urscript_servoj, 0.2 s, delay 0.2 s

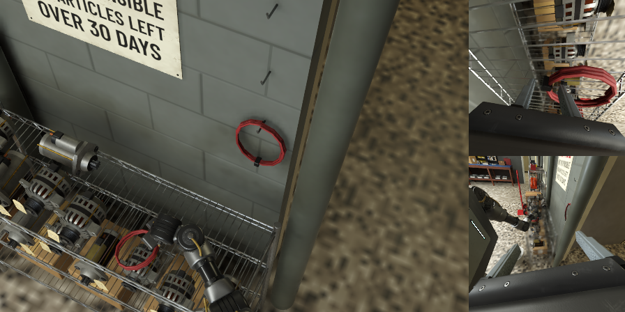R joints 88 47 -30 140 -62 18 -72, 368 -94 568, 16 91 -38, 96 -5 28, 110. L joints 26 21 52 71 39 -73 -25, 406 768 34, 20 38 -90, -94 33 -8, 46. Torso joints 796. Camera -183 253 1620, 51 22 -83, 43 -90 3
servoj([1.5290, 0.8216, -0.5221, 2.4469, -1.0763, 0.3166, -1.2487]) # right
rq_move(0) # right
servoj([0.4469, 0.3700, 0.9034, 1.2397, 0.6811, -1.2815, -0.4286]) # left
rq_move(149) # left
set_torso([0.796])

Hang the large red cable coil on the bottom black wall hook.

servoj([0.4772, 0.3699, 0.9514, 1.1573, 0.6266, -1.2007, -0.4122]) # left
